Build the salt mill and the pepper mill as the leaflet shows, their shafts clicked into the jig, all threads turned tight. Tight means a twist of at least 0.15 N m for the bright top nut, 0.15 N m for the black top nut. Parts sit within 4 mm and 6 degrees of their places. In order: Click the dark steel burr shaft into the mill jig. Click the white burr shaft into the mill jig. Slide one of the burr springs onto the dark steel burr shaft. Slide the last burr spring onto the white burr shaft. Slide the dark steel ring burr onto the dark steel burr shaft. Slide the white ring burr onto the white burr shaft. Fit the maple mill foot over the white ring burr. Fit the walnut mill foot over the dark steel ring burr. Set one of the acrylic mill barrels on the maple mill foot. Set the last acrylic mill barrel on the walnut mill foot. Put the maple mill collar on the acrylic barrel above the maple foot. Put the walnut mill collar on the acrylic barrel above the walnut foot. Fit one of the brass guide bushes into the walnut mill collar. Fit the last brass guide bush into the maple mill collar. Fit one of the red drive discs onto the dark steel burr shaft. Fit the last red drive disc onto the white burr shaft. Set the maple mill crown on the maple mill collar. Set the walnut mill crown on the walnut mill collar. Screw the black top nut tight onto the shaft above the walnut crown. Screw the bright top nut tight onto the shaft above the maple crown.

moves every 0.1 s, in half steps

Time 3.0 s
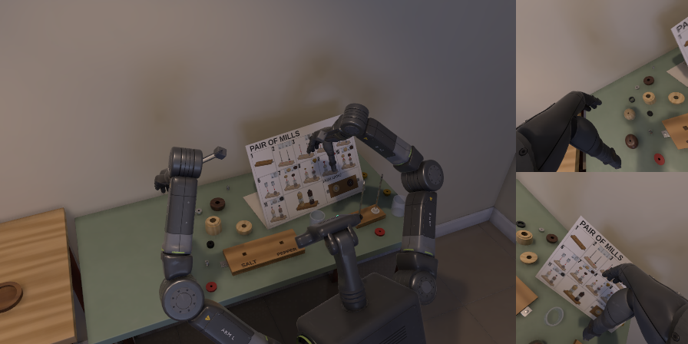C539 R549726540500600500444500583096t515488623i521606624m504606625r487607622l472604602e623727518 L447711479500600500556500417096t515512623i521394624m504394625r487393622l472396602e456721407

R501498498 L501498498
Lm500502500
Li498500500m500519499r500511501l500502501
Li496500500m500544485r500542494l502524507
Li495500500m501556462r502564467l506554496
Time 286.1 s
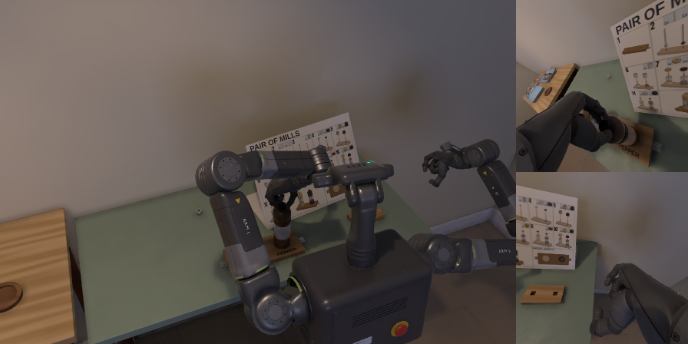C539 R637748542461592497493500600029t516517607i516577607m506543574r490540566l479540559e687747460 L517743507500600500589500455016t516470624i524440625m506438625r490460563l479460557e476672455

L496498497500616498500t500485496r500500497l501499498
L496498497500618498500t499484495l501500498e393540452
L496498497500620498500r500500497l500500498
L498498498500620500500r500499497l500500498
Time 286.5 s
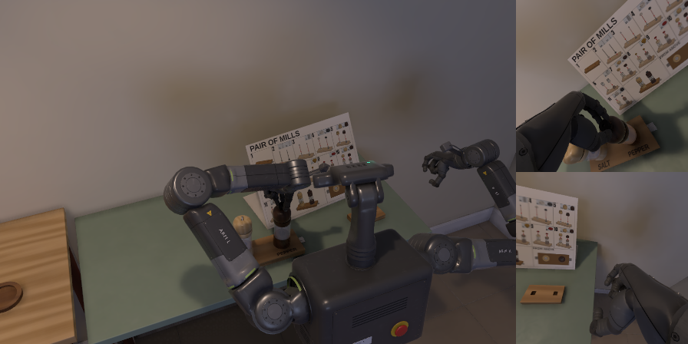C539 R636748542461592497493500600029t516517607i516577607m506543574r490540566l479540559e687747460 L517743507500600499534499406016t516470624i524440625m506438625r490460561l479460555e456679446

L496498497500616500500l500500498e411572461
L496498499500610498500
L496498499500608498500i498509497r500499498l500499498
L496500499500604498500
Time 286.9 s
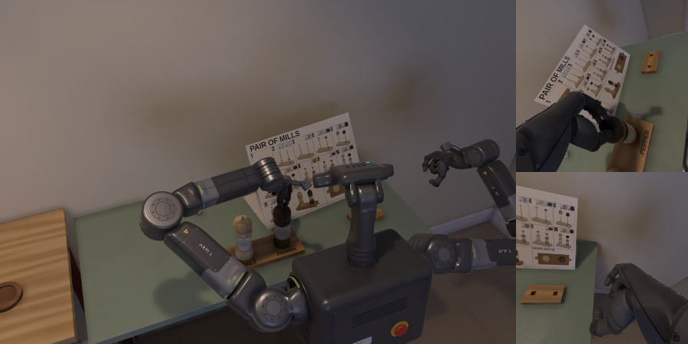C539 R637748542461592497493500600029t516517607i516577607m506543574r490540566l479540559e687746460 L517743507499600499461499408016t516469624i524440625m506438625r490459558l479460553e441693440

L496498499500604498500
L496498499500606498500r500499499l500499499
L496498501498610498500
L498500502498614498500
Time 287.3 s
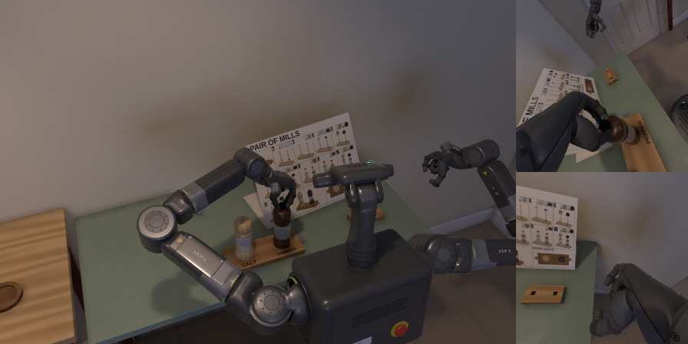C539 R637748542461592497493500600029t516517607i516577607m506543574r490540566l479540559e687746460 L517743507499600500412499453016t516469624i524439625m506438625r490458556l478458551e438707445

L498500500498618498500e541552577
L498498500498620498500
L498498500498616500500e568522582
L498498500498604500500
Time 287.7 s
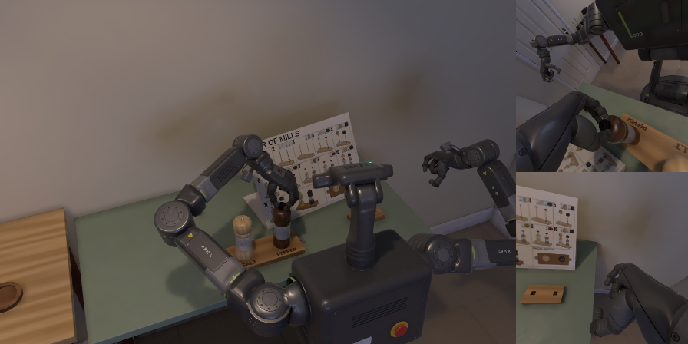C539 R636748542461592497493500600029t516517607i516577607m506543574r490540566l479540559e687747460 L516743507500600501404500527016t516469624i524439625m506438625r490458556l478458551e447715460

L498498500498582500500
L498498500498548500500t498484495e537500531
hold
hold
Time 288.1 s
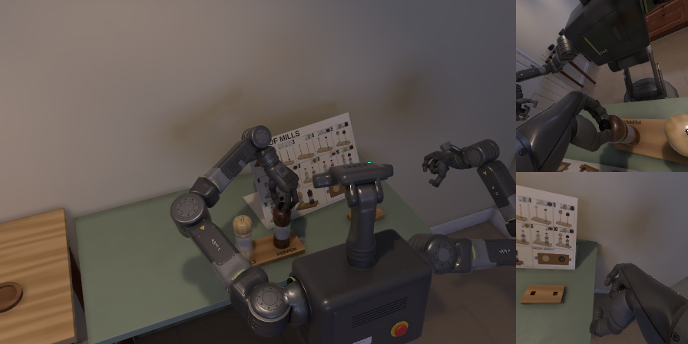C539 R636748542461592497493500600029t516517607i516577607m506543574r490540566l479540559e687747461 L516743507500600500420500561016t516469624i524440625m506437625r490458556l478458551e454716466

hold
L500498500500496502500t499487496i498507498m500508497
L500498500500494502500t500495499i499503499m500503499
L500498500500494500500t500501500i500499500m500499500
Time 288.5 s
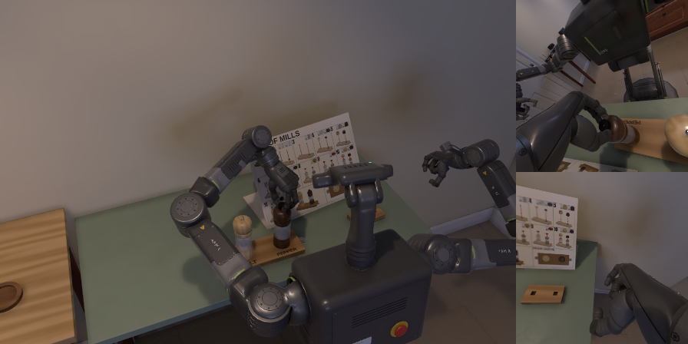C539 R636748542461592497493500600029t516517607i516577607m506543574r490540566l479540559e687747461 L516743507500600500420500560016t515469624i524439625m506437625r490458556l478458551e454715466

L500498500498490500500t500501500
L500498500498468500500t500502500i500498500m500498500
L498498500500438500500t500502500i500498500m500498500e458496462
L496498497500410500500t500504500i500495500m500496500
